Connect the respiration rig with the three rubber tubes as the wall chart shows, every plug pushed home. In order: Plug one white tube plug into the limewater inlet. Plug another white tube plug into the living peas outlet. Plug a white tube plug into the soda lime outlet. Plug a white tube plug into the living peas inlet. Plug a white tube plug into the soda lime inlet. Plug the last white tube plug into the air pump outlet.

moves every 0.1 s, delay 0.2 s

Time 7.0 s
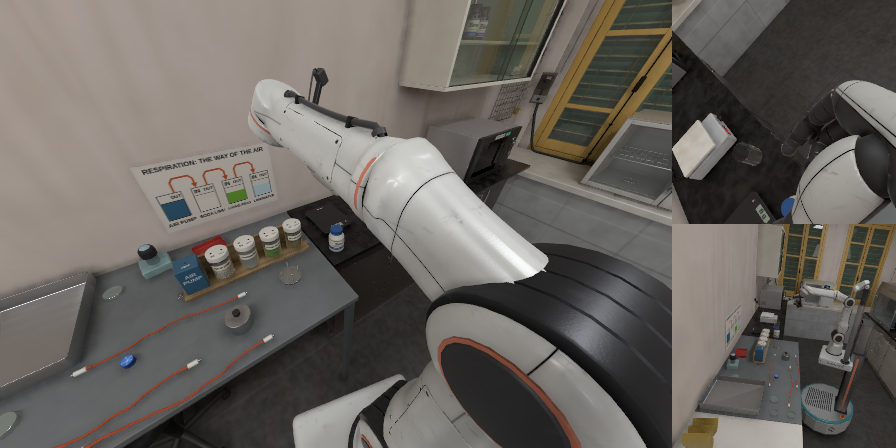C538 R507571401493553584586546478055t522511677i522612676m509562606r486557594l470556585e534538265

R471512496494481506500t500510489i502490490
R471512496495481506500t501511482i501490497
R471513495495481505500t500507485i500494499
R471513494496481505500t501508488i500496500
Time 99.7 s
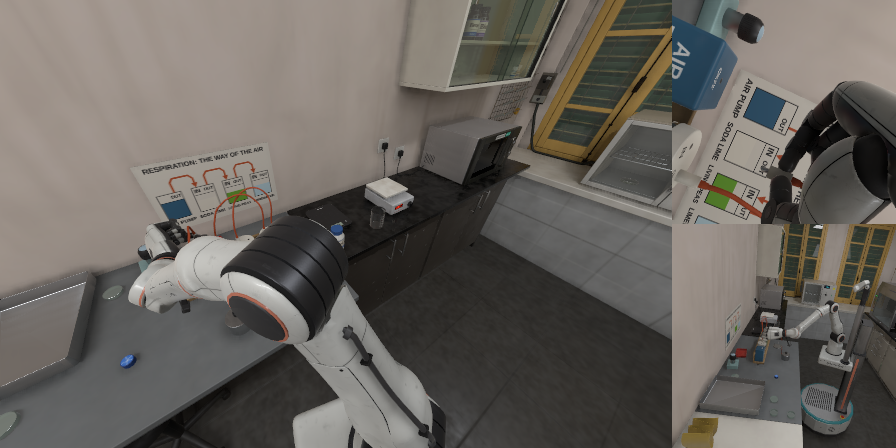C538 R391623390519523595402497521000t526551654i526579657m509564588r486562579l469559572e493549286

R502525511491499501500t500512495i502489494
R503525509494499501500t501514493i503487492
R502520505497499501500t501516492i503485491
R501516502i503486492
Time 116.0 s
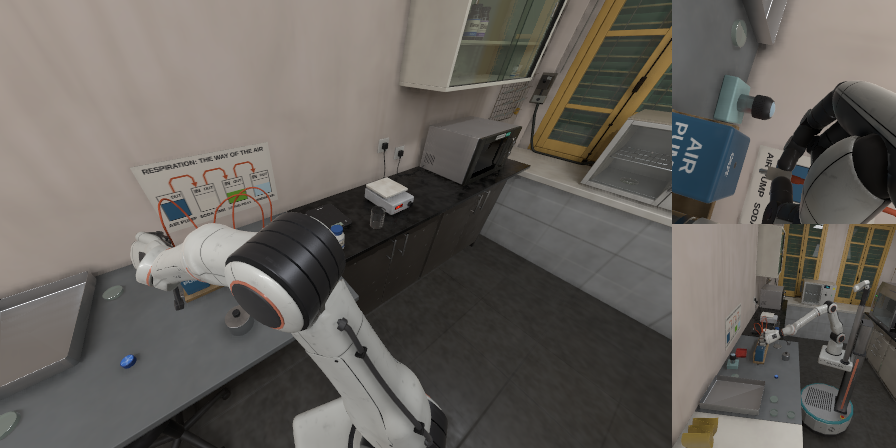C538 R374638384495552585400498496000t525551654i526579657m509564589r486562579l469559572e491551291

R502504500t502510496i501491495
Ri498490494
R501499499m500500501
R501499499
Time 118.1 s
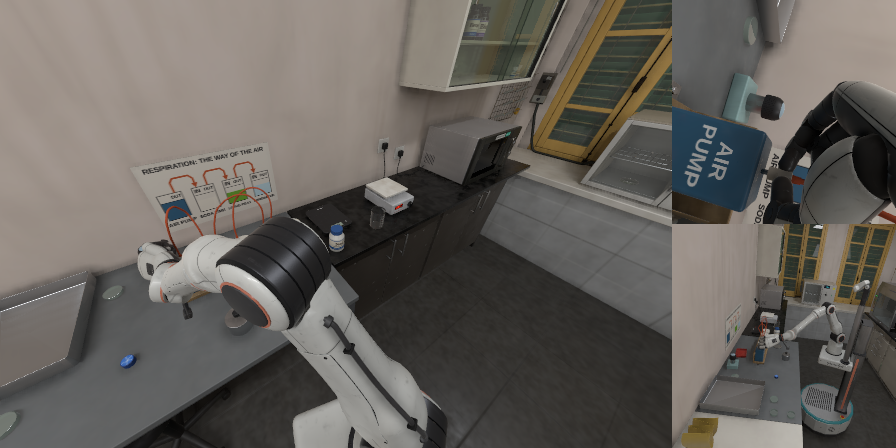C538 R374644385494546589400496495000t525551654i526579657m509564588r485561579l469559572e488553292

Rt502516493i502484491
Rt502518491i502482489
Rt503520490i504481488
Rt504521489i504480487
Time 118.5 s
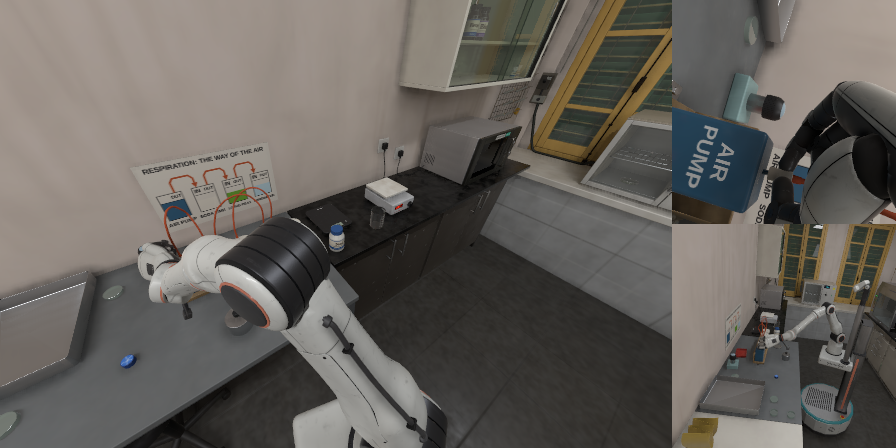C538 R374644385494546589400496496000t524551654i526579657m509564589r485561579l469559572e487553292

R502503500
Ri502480488
R502504500
R502506500
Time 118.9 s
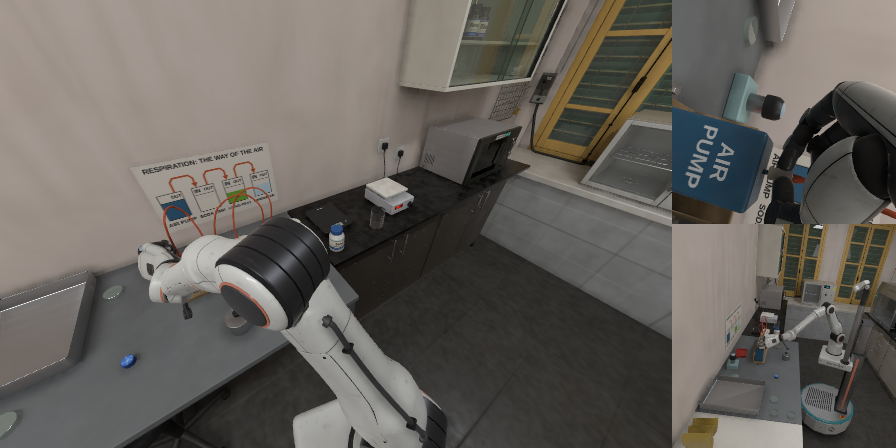C538 R374644385494546589400496496000t524552654i528579656m509564589r485561579l469559572e487553292

hold
hold
hold
R503506501
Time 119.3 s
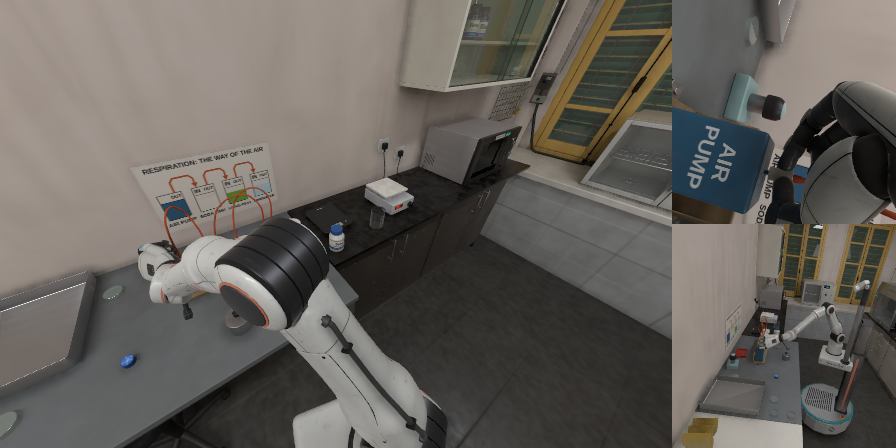C538 R374645385494546589400496496000t523552654i527578656m509564589r485561579l469559572e487554292

R503508501
hold
hold
hold
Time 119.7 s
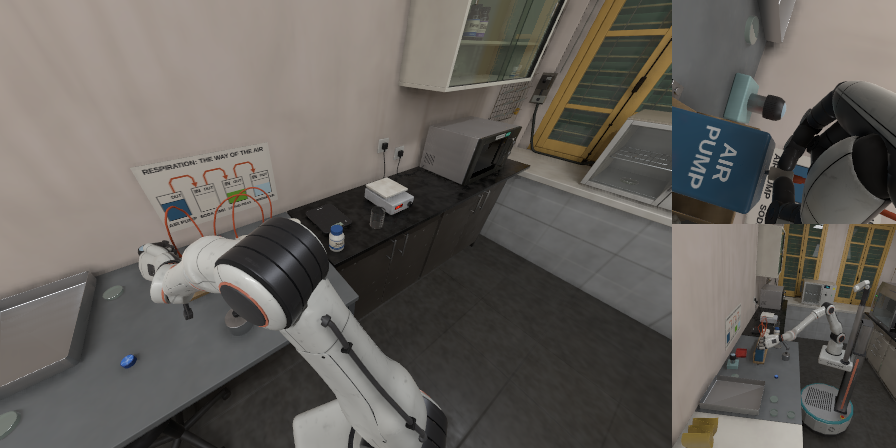C538 R374645385494546589400496496000t523552654i527579656m509564589r485561579l469559572e487554292

R502510501
R502511501
R503511500t507521489i503481489
Rt505520490i503480489
hold
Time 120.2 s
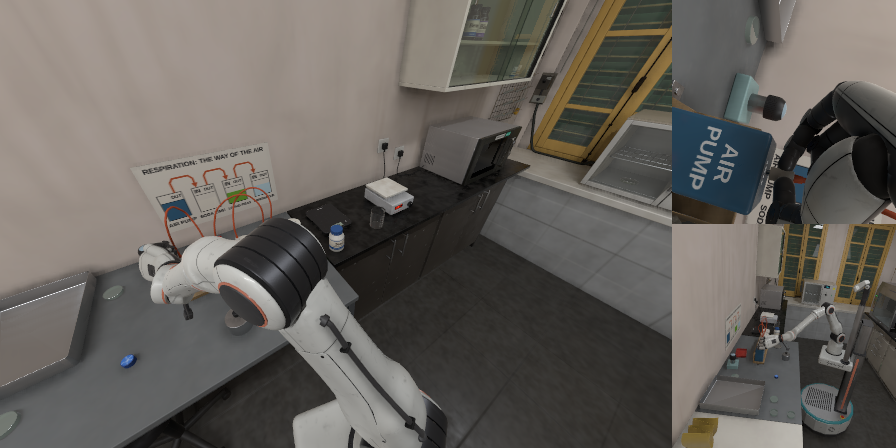C538 R374646385494546589400496496000t523552654i527578656m509564589r485561579l469559572e486554293

hold
hold
R501505500
R501502500
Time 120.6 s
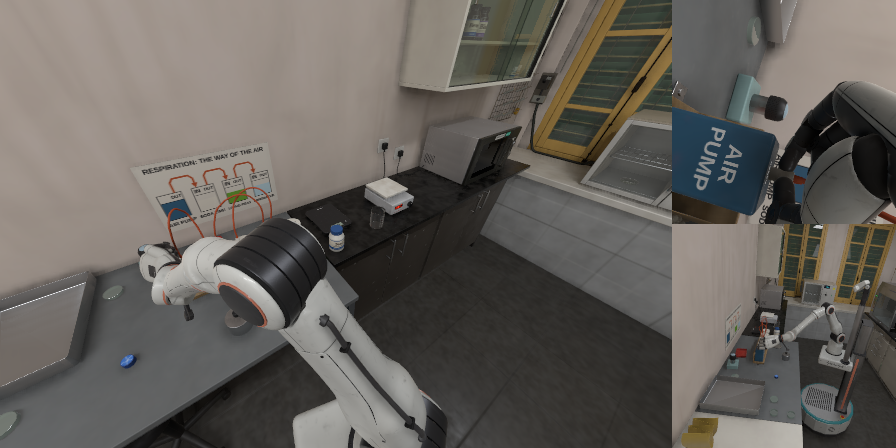C538 R374646385494546589400496496000t523552654i526578656m509564589r485561579l469559572e486554293

R501500500
R501498500
R501498500
R501498500
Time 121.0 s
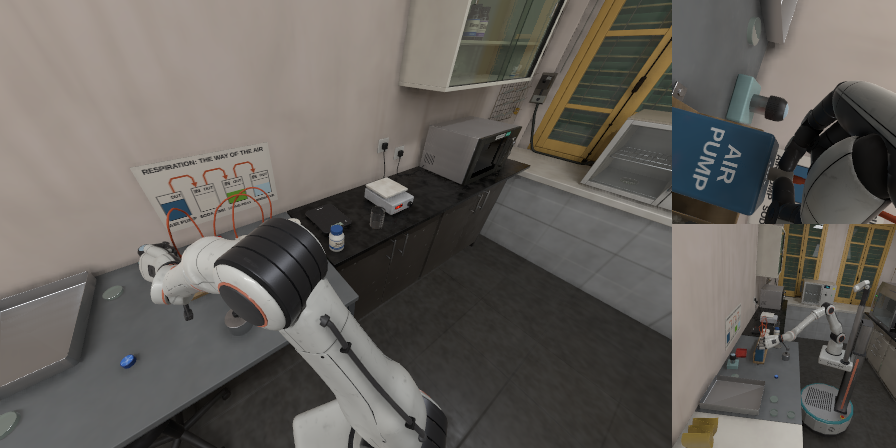C538 R374646385494546588400496496000t523551654i526578656m509564589r485561579l469559572e487554292

R501500500t503519490i504482490
R501502500i503483490
Ri504482490
Rt503521489i504481489
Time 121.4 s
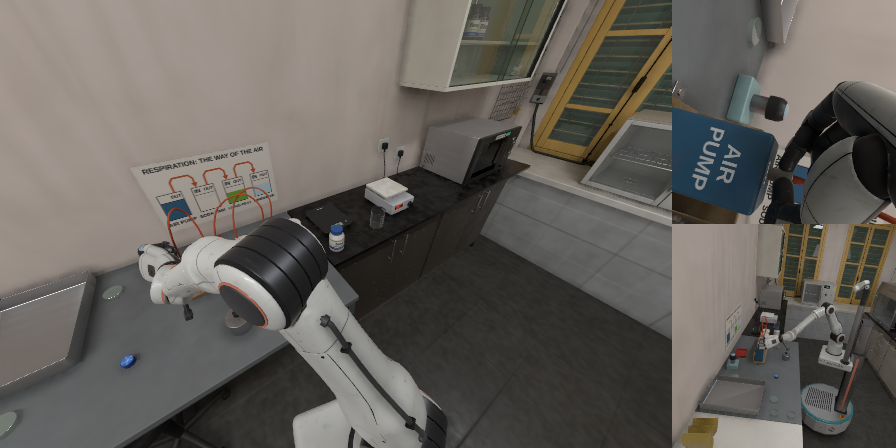C538 R374646385494546588400496496000t523551654i526578656m509564589r485561579l469559572e487554292

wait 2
R501501500t502511495i502490495
R501500500t501500500i500499500
Rt500499500i500501500
R501499498t500499500i500501500
R502497490t500499500i500502500
R503493479t500498499i499502499
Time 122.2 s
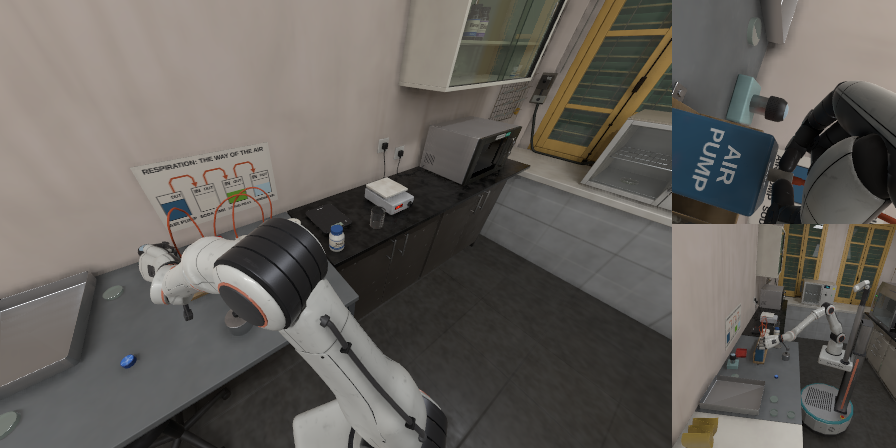C538 R374646385495546588400497496002t523549655i526580657m509564589r485561579l469559572e487554292

R503487469t501492500i499510500m500499506r500498505l501498505
R504482466t501493500i499510500m500499508
R506479466501500500500m500499508r500497510l501497508
R509478466t501499500m500500508r500499506l500499505
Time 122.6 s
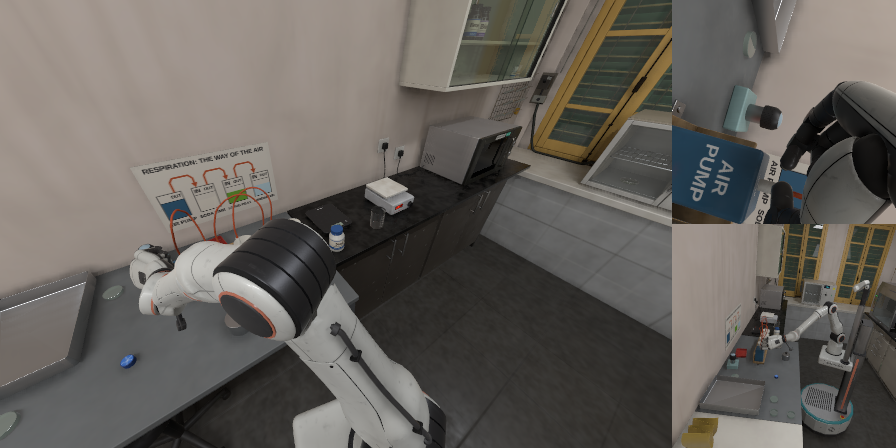C538 R375642373494546588400496495012t523543655i525588656m509563594r485560583l469557576e491550286

R513478467i500501500m500499508r500501505l500500504
R516478470m500500503r500500503l501500502
R518480472m500500503r500500503l501500502
R517483475499501499500m500500502l501500502
